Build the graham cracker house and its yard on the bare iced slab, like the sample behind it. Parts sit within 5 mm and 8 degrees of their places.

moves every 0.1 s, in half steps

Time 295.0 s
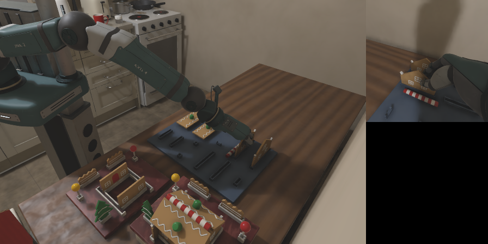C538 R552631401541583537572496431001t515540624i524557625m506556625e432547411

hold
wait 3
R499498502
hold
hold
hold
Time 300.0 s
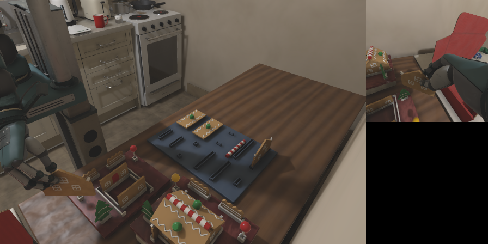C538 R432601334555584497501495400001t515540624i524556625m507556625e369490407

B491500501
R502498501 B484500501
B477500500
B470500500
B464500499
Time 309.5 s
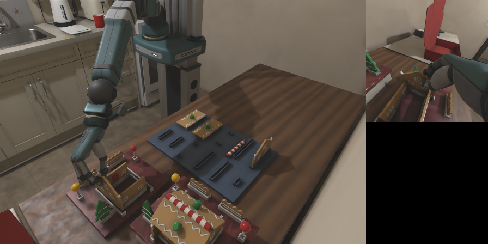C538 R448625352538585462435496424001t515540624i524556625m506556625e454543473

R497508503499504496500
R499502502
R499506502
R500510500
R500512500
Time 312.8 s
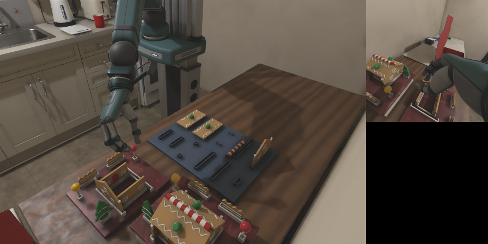C538 R472600361543584465443495418024t515528624i524567625m506567625e462520483

R601500538501486498500
R604500537498484499500
R604500537498484499500
R603500539499484497500
R605500539501484498500
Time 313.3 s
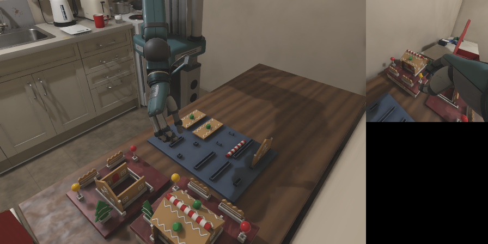C538 R500600372548583471456494411024t515528624i524567625m506567625e472514488

R605500539501484498500
R603500539499484497500
R603500539498484499500
R603500539498484499500
R603500539499484497500
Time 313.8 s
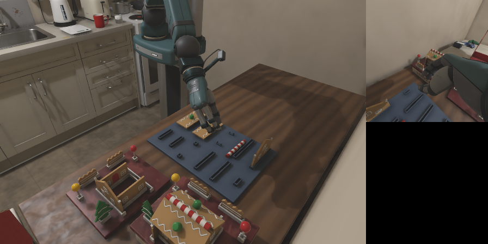C538 R528600383553582478470494405024t515528624i524567625m506567625e482512492

R603500539501484498500
R603500539501484498500
R603500539499484497500
R603498539498484499500
R605498539498484499500
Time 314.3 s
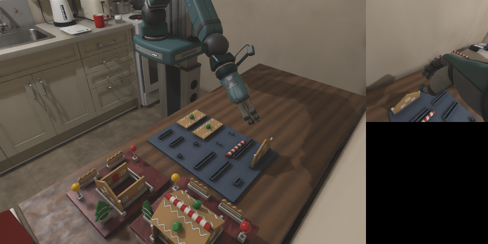C538 R556600393557581486485493401024t515528624i524567625m506567625e492513495

R605500539499484497500
R602500540499484497500
R602500540499484497500
R603500539501484498500
R603500539501486498500
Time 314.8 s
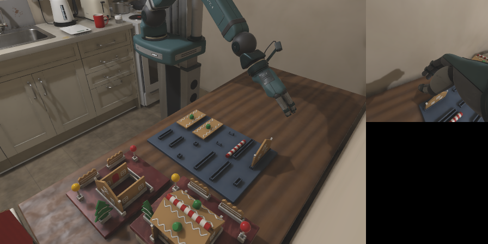C538 R584600404559580494500493400024t515528624i524567625m506567625e503518497

R602500540499486497500
R602498540499486497500
R601498540499486497500
R601500538499486497500
R601500538499486497500
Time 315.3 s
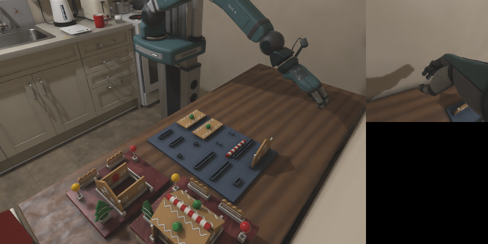C538 R612600414561579502513492401024t515528624i524567625m506567625e515528499

R599500539499488497500
R593500537499488497500
R575500529501490498500
R550500520501494498500
R524498511
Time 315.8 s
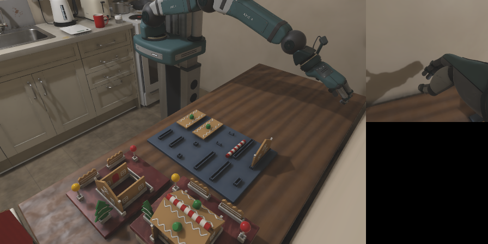C538 R632600422561579507522492403024t515528624i524567625m506567625e525542501

R507498505
hold
hold
B501500500
B506500500
B513500500
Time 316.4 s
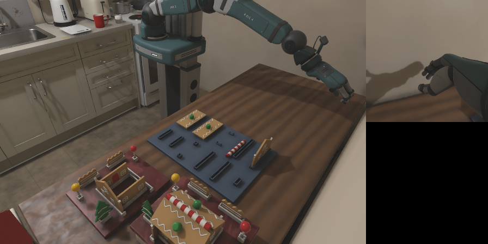C538 R632600422561579507522492403024t515528624i524567625m506567625e525542500

B521500500
B528500501
B534500501
B540500502
B546500502
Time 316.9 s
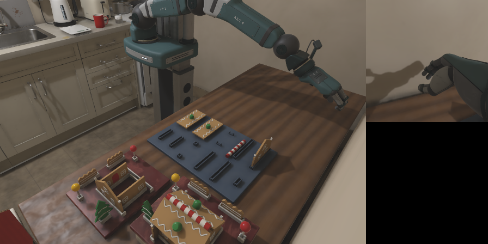C538 R621600410561579507522492403024t515528624i524567625m506567625e514542489

B551500502
B556500502
B560500502
B563500502
B567500502
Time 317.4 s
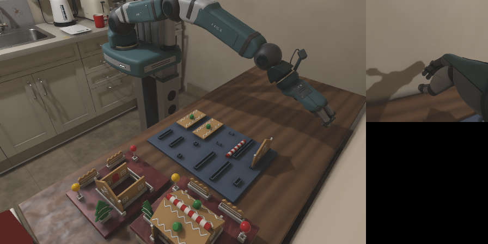C538 R600600389561579508523492403024t515528624i524567625m506567625e492542466

B569500503
B570500503
B571500503
B571500503
B570500503
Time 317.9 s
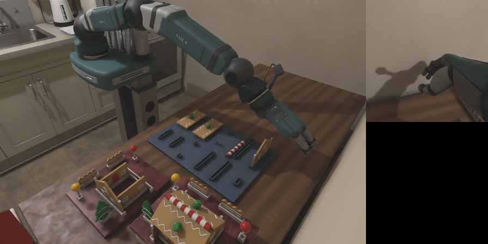C538 R577600364561578508524492403024t515528624i524567625m506567625e466542439

B570500502
B568500502
B564500502
B560500502
B557500502
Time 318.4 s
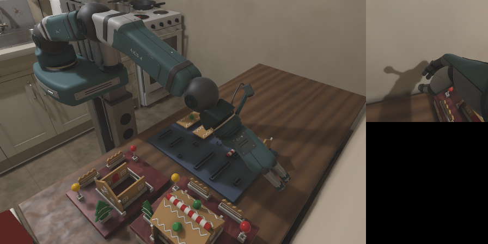C538 R553600338561578509524492403024t515528624i524567625m506567625e442542412

B553500502
B547500502
B541500502
B536500502
B529500501
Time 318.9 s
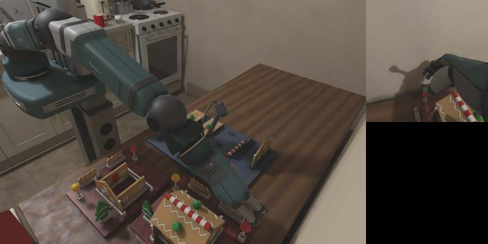C538 R536600320561578509525492403024t515528624i524567625m506567625e426542394

B522500500
B515500500
B509500500
B504500503
B504500512
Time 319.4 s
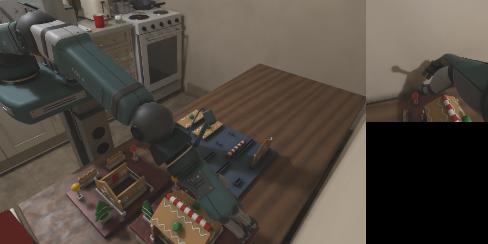C538 R531600314561578510525492404024t515528624i524567625m506567625e421542388

B509501526
R501500503 B514501540
B519501552
B522502561
R501498503 B524502568
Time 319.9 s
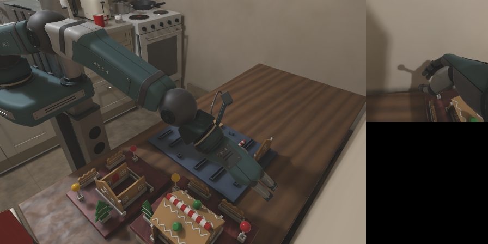C538 R546600337559578520541492409024t515528624i524567625m506567625e425542392

B525502570
B525502569
B524502567
B522502560
R500500500 B519501551
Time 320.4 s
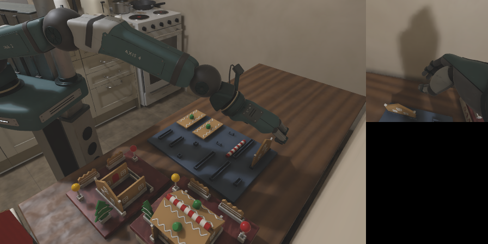C538 R562600376552578534563492423024t515528624i524567625m506567625e431542398

B514501538
R499500497 B509501526
B504501513
R498500499
hold
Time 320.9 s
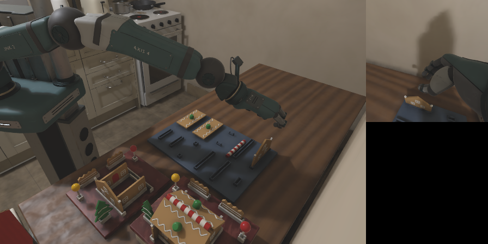C538 R565600389549578538569492428024t515528624i524567625m506567625e432542400

hold
hold
R499520502 B500500500
R497544503501500498500
R496564505
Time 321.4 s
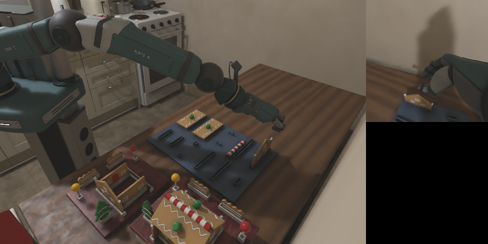C538 R564605389549578539569492428024t515528624i524567625m506567625e433544400

R496572505503502499500
R497560503
R499542502501500498500
R499520502
hold
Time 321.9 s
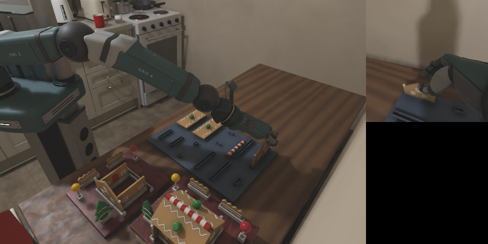C538 R564619390550577539569492428024t515528624i524567625m506567625e435550400

hold
hold
hold
R499500497
hold
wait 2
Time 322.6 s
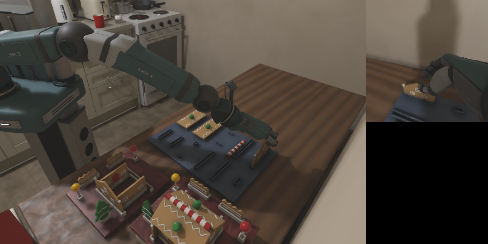C538 R564619390550577539569492428024t515528624i524567625m506567625e434550400

R500516500
R503532499
R503540499
R500540500
R497536501
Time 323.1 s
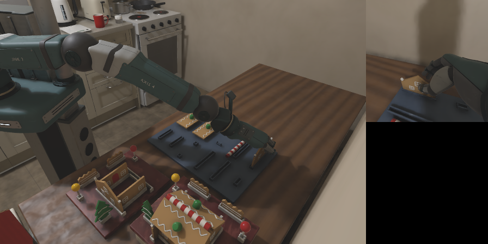C538 R564628389550577539569492428024t515528624i524567625m506567625e436557400

R498528499500500500500
R500516500
R500504500
hold
Rt500505500i500497500m500496500
hold
